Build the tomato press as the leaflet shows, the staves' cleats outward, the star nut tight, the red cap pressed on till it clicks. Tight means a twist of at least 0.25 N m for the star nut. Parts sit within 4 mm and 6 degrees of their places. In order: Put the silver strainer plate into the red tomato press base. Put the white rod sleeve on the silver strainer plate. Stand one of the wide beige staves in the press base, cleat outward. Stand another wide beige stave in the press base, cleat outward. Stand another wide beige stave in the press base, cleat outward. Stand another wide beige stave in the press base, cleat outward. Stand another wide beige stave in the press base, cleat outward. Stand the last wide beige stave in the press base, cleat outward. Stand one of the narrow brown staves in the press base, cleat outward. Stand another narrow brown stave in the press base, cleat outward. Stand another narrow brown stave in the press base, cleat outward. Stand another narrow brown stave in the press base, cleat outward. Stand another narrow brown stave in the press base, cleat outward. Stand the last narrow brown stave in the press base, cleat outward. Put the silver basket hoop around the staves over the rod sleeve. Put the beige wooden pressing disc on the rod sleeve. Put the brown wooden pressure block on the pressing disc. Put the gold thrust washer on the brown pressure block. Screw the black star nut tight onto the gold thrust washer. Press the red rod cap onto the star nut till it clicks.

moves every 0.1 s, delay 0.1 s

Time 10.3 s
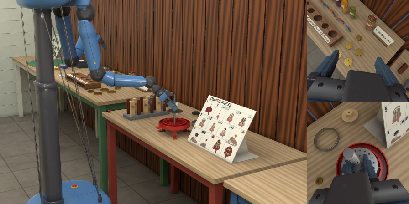C514 R532688945569573499499500400027e414628938 L394619999526574562592500461094e355626999

R500517500
R500516500
R500516500
R499517500
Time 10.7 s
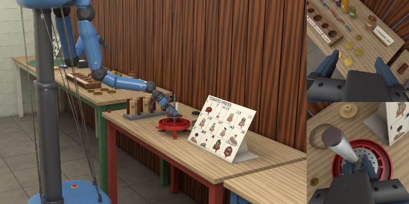C514 R533695945569573499499500400027e417627939 L394619999526574562592500461094e355626999

R499517500
R500517500
R500516500
R499513500
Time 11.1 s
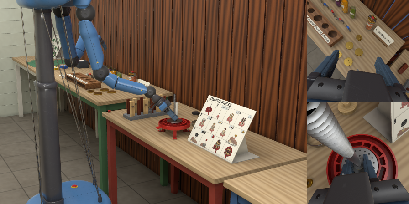C514 R533703945569573499499500400027e420627939 L394619999526574562592500461094e355626999

R499510500
R500505500
hold
hold
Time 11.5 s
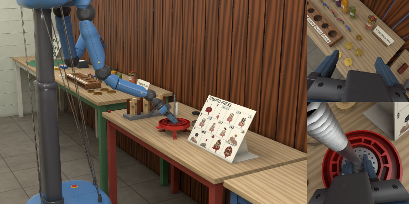C514 R532706945569573499499500400027e422626939 L394619999526574562592500461094e355626999

hold
R500502499
R500503499
R500503500
R499503500
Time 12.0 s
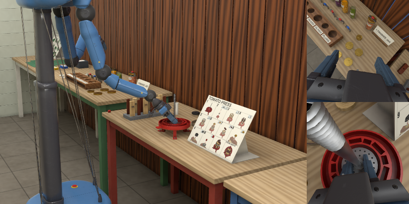C514 R533707945569572499499500400027e422626939 L394619999526574562592500461094e355626999

R499503500
hold
hold
R500501500
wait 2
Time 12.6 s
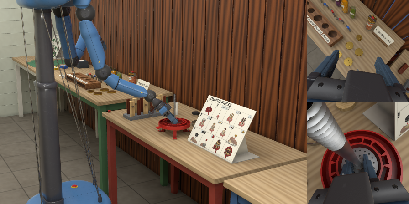C514 R533707945569572499499500400027e422626939 L394619999526574562592500461094e355627999

hold
R500500500500500500500
hold
hold
hold
R500500500500500500510
R500501500500500500509
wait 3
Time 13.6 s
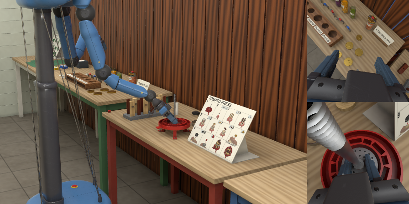C514 R533707945569572499499500400037e422626939 L394619999526574562592500461094e355626999

R495497500
R488491500500500500510
R482485500
R480481501
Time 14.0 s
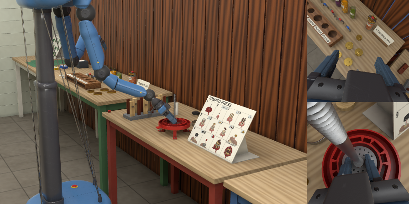C514 R529704945569573499499500400036e415628939 L395619999526574562592500461094e355626999

R481482509500498500500
R484486520500494500500
R491490532500489500500
R498494544500484500500
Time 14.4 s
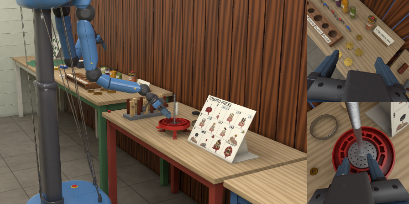C514 R521697951569573503505499400046e406629938 L394619999526574562592500461094e355626999

R505496551500482500500
R510497553500480500500
R511497547501481500500
R509497538501485500500
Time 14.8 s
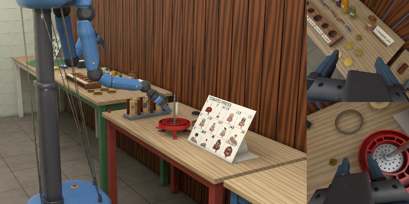C514 R524695973565572522532499405046e413628941 L394619999526574562592500461094e355626999

R506498527501489500500
R504499518500493500500
R502500510500496500500
hold
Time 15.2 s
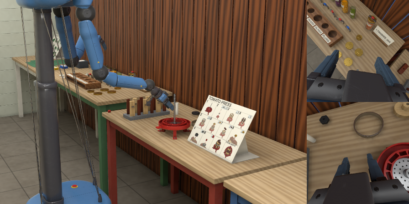C514 R527694984561572531546500411046e418627943 L394619999526574562592500461094e355626999

hold
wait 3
R500501499
hold
hold
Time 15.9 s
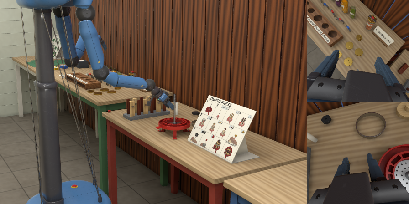C514 R527694984561572532546500411046e418627943 L394619999526574562592500461094e355626999

hold
B498498506
B494493520
B490486538
B487481551
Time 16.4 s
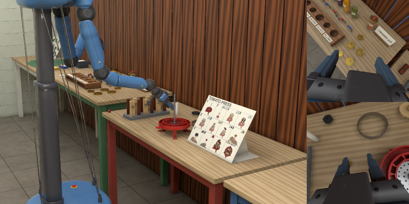C514 R526694989560573534550500413046e420627943 L387619999523575562594500465094e350626999

B485479556
B486480552
B489485541
B494491525
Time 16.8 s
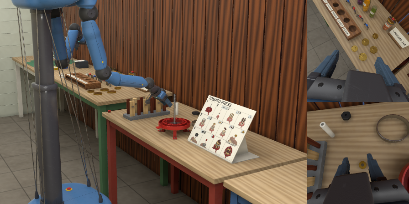C514 R520693999554572544563500422046e423627943 L358618999513574566598500480094e338626999

L502503504 B500497510
B507496506
B514491512
B521485521
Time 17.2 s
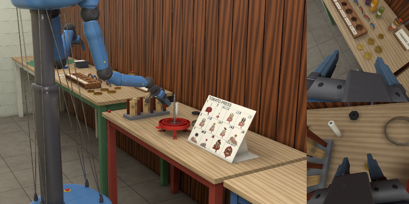C514 R521694999552572546566500425046e427627945 L353619999511574566599500484094e339626999

B526481528
B530477532
B532475534
B533475534
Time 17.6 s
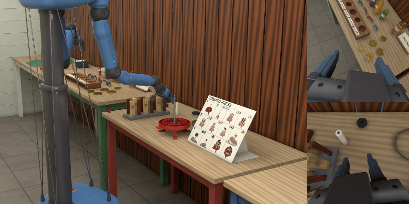C514 R531694999548572550573500431046e444627954 L353618999505574567600500493094e348626999

B531477533
B528480530
B524483525
B518487519
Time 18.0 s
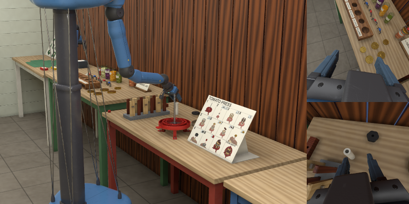C514 R541694999542572554579500439046e460627964 L354619999498574567600500503094e357626999

B511492512
hold
hold
hold
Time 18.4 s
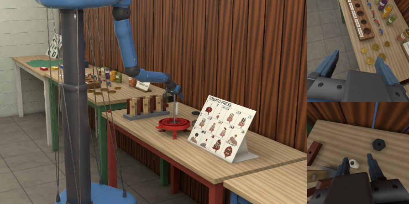C514 R543694999541573556581500441046e463627967 L354619999496574567600500506094e359626999

hold
hold
hold
hold
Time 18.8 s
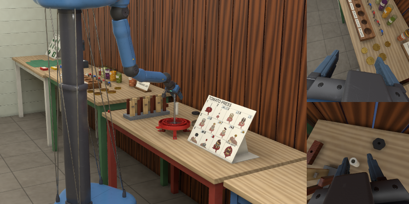C514 R542694999541572556581500441046e463627967 L352619999496574567600500506094e358626999

hold
hold
hold
R494498508500496500500
